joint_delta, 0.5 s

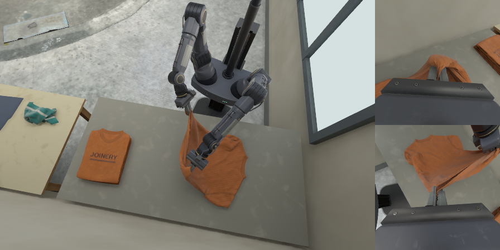R joints -48 18 -49 110 36 46 75, 458 -101 1125, 27 52 -81, 96 -20 20, 3. L joints -20 58 -11 66 -41 8 32, 764 27 1059, 78 -21 -59, -26 -97 0, 4. Torso joints 590. Base. Camera 904 48 2069, -36 -13 -92, -42 91 4

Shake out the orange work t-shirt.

R619547544512575498347498 L487553478472506472516496 B500500500
